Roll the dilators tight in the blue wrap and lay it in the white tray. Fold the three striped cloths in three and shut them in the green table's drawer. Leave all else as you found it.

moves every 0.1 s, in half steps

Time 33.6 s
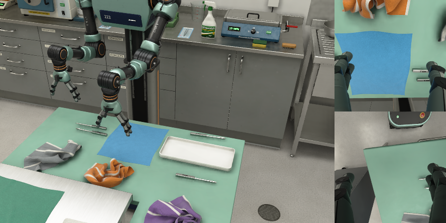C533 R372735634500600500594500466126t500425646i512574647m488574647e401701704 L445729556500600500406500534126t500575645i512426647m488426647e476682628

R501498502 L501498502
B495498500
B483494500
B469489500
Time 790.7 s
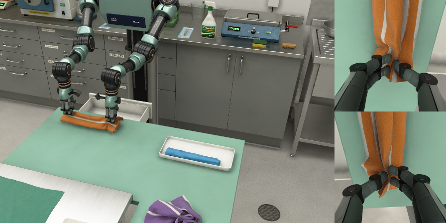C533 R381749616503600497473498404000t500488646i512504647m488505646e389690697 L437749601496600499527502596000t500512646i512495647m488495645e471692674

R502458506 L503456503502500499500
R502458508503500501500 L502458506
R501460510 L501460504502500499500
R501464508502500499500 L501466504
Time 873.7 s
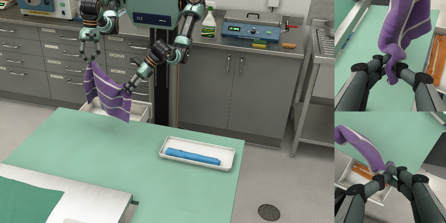C533 R413675612491597476408483466000t500494644i512502647m488501645e425663692 L457703598435572476492525596000t500507646i512497647m488495648e517696681

R494510506499480504500 L513488500498504488500
R496512506499480503500 L511490501498504488500
R496512506499480503500 L513492500498504488500
R496510506499480504500 L511492501498506488500
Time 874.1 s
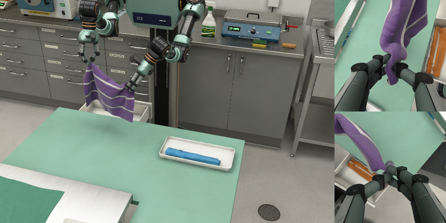C533 R412678612492596474414480453000t500494644i512502647m488502645e425666693 L460702598441577477498527596000t500507646i512497647m488495648e516694679

R497510505499480504500 L511492501498506488500
R499510504499480504500 L511492501498504488500
R497510505499480504500 L511494501498504486500
R497510505499482503500 L511494501498504486500
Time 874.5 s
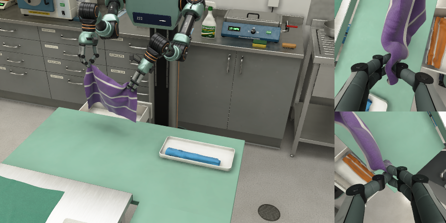C533 R412680612493596473423478441000t500494644i512502647m488502645e425669694 L462701597448582478504528596000t500507646i512497647m488495648e515691677

R497510505499482503500 L509496501500504487500
R497510505497480505500 L509496501498504488500
R499512504497480505500 L511494501498504488500
R499512504499480503500 L511496501498504488500
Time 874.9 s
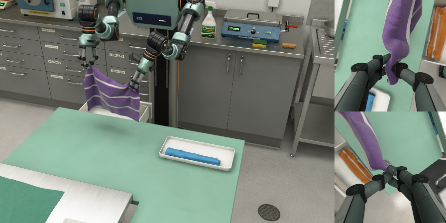C533 R411683613494595471431475432000t500494644i512502647m488502645e424672695 L464701597454586478509529595000t500507646i512497647m488495648e513689676

R499510504499480503500 L511496501498504488500
R497512505499480504500 L511496501498504488500
R497514505499480504500 L509494501498504488500
R497514505499480504500 L509496501498504488500
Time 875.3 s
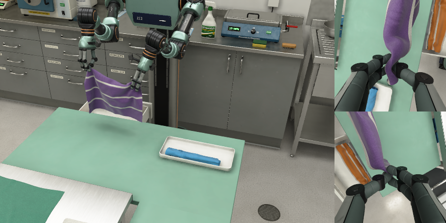C533 R411686613497595469444473422000t500494644i512502647m488502646e424675696 L467700596462590479515529595000t500507646i512497647m488495648e512686675

R499512504499480504500 L509496501498504488500
R499512504499480503500 L509496501498504486500
R499512504499480503500 L509496501498504486500
R500514506499480504500 L509496501498504488500
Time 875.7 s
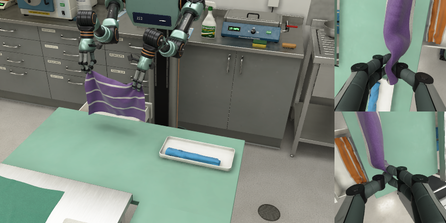C533 R411689613499595468456471415000t500494644i512502647m488502646e423677697 L469700596470593478520528594000t500507646i512497647m488495648e510685675

R500514506499480504500 L509496501498504488500
R501512504499482503500 L509498501498504488500
R501510504499484503500 L507498502499504490500
R501508504499486503500 L505496503499504492500
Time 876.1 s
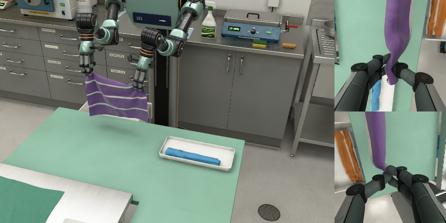C533 R411692614501595468468470410000t500494644i512502647m488502646e423680699 L470700596477595478525527593000t500507646i512497647m488495648e509683674

R501508504499488503500 L505496503497504492500
R499504504499492503500
R499502504 L503500503499500498500
R501498502500498500500
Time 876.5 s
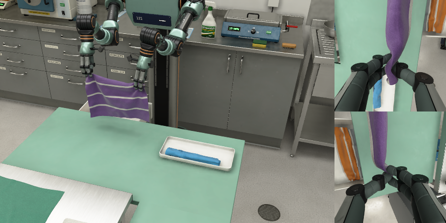C533 R411694614501595467473469409000t500494644i512502647m488502646e423681699 L471700596479595478527527592000t500507646i512497647m488495648e508683674

R501498502
hold
hold
hold
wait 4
